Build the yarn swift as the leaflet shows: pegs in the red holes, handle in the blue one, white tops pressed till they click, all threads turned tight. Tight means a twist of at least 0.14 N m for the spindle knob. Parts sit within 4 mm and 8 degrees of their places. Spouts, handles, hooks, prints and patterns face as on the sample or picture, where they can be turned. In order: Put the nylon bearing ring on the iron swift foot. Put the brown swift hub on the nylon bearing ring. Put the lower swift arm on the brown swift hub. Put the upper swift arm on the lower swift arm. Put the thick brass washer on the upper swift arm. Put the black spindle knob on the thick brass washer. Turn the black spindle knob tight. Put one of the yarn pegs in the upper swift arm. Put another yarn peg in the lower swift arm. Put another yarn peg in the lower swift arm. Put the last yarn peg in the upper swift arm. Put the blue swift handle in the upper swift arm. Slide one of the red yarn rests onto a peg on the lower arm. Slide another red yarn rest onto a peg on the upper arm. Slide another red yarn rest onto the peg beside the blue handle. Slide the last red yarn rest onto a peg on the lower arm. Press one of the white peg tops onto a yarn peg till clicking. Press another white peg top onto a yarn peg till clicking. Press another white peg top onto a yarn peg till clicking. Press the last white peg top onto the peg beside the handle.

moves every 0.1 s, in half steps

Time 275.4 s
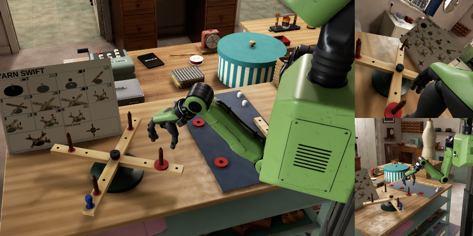C537 R498694474495600498418497557053t515513625i523581626m507581625r490540565e577691450

R565510524498530514500r500500501
R577522527498530516500
R582522530498526516500
R584522531500520512500
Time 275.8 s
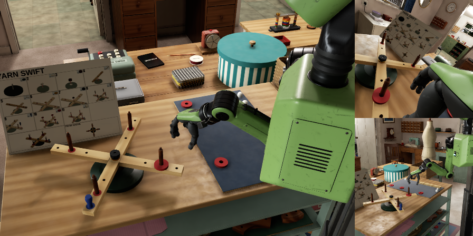C537 R514698480483599499432489573053t515513624i523581625m507581625r490540566e603686460

R584524533499514508500
R582524532500506502500
R580524532499500496500
R580534532500496486500
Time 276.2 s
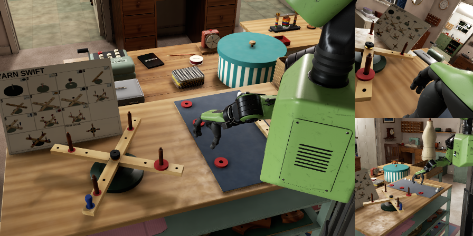C537 R533704487484599500434489575053t515513624i523581625m507581625r490540566e628661482

R576548531499492480500
R563566527499492480500
R549582521500492484500
R533580511502490488500
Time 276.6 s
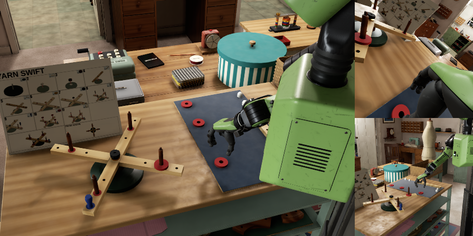C537 R546719492497600499429499570053t515513624i523581625m507581625r490540566e634646491

R516566502503490492500
R502538498503494496500
R498512500
hold
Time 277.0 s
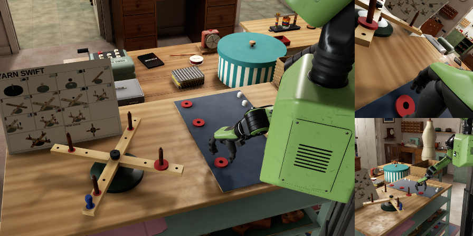C537 R547726493500600500426500567053t515513624i523581625m507581625r490540566e636654482

hold
hold
hold
R498520500500498500500
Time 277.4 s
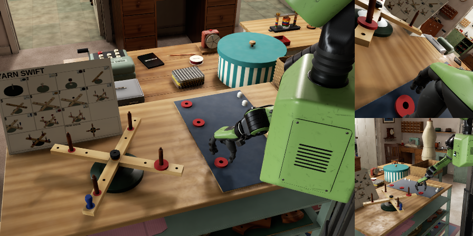C537 R547727493500600500426500567053t515513624i523581625m507581625r490540566e636654483

R498540502500496500500
R500538500500496500500
R500526500
R500514500
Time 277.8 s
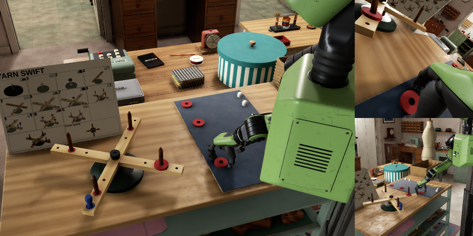C537 R547733492500600500424500565054t514512624i523581625m507581625r490540566e636660476

Rt501505500i500496500m500496500
Rt501512500i500488500m500488500
hold
Ri500489500m500495500
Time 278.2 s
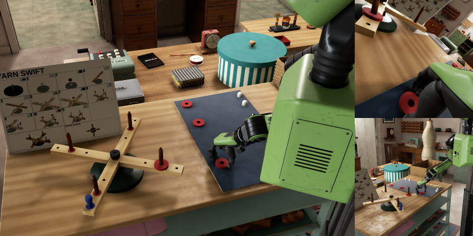C537 R547733492500600500424500565044t514515625i524576626m507573626r490540566e636660476

R499510504t502500500i500493500m500501500
Rt502502499i500498499m500498499
Rt502507499i500496499m499495499r500500499
Rt502512499i500496499m499494499r500500497
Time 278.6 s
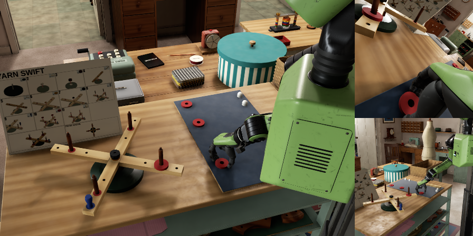C537 R547733492500600500424500565044t513514624i524574625m506572625r490540565e636660476

Rm500496499
Rt502511499r500500497
Rm500496499r500500497
hold
